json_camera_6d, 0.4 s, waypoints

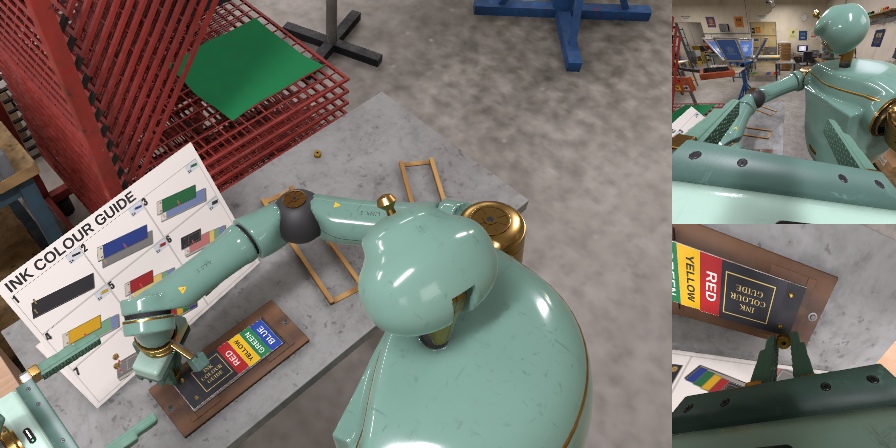R -291 265 1221, -1 60 80, -30 76 -57, 17. L -259 188 810, 74 -49 46, 64 73 -25, 110. Base. Camera 1201, 0 -60 -80
{"right": {"position": [-0.291, 0.265, 1.221], "rotation": [0.955, 0.241, -0.174, -0.297, 0.764, -0.573], "gripper": 0.017}, "left": {"position": [-0.259, 0.188, 0.810], "rotation": [0.210, -0.479, -0.852, 0.642, 0.725, -0.250], "gripper": 0.110}, "base": [0.000, 0.000, 0.000]}

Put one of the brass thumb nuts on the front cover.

{"right": {"position": [-0.286, 0.268, 1.224], "rotation": [0.955, 0.242, -0.175, -0.298, 0.764, -0.573], "gripper": 0.000}, "left": {"position": [-0.258, 0.188, 0.810], "rotation": [0.211, -0.479, -0.852, 0.642, 0.725, -0.249], "gripper": 0.110}, "base": [0.000, 0.000, 0.000]}
